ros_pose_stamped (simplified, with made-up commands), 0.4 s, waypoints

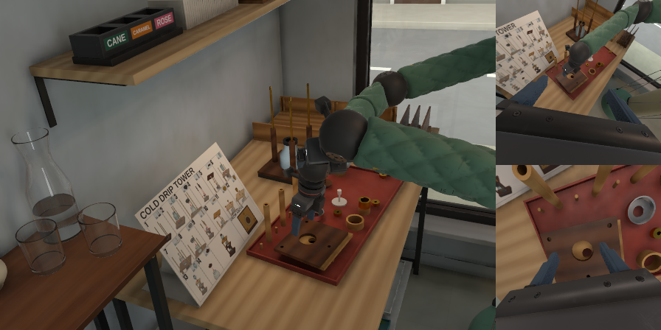R 847 266 97, 18 -10 -98, -43 -90 1, 76. L 760 487 431, 17 -75 -64, -97 -22 0, 110. Camera 710 1385 927, 21 -85 -49, -98 -20 -9
right_pose: {position: {x: 0.8466, y: 0.2664, z: 0.0974}, orientation: {x: 0.971, y: -0.217, z: 0.101, w: 0.027}}
right_gripper: {position: 0.0765}
left_pose: {position: {x: 0.7601, y: 0.4867, z: 0.4308}, orientation: {x: 0.709, y: -0.564, z: 0.332, w: 0.264}}
left_gripper: {position: 0.1100}

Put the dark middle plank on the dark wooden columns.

right_pose: {position: {x: 0.8573, y: 0.3173, z: 0.0899}, orientation: {x: 0.970, y: -0.218, z: 0.103, w: 0.024}}
right_gripper: {position: 0.0757}
left_pose: {position: {x: 0.7598, y: 0.4861, z: 0.4312}, orientation: {x: 0.708, y: -0.564, z: 0.330, w: 0.267}}
